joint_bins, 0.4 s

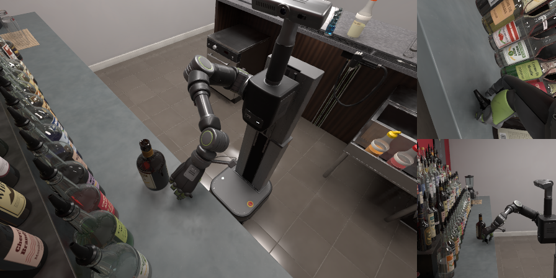R joints 122 11 67 83 82 68 -131, 567 65 18, 11 -32 -94, 95 31 1, 25, tips 16 23 113, 17 78 113, 6 50 71, -12 46 64, -26 44 58. Torso joints 791. Camera 723 324 650, -45 -45 -77, -73 68 3

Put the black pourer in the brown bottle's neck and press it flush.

128 129 129 128 130 129 125 37 128 135 128 128 122 128 128 128 128 128 128 128 128 128 128 128
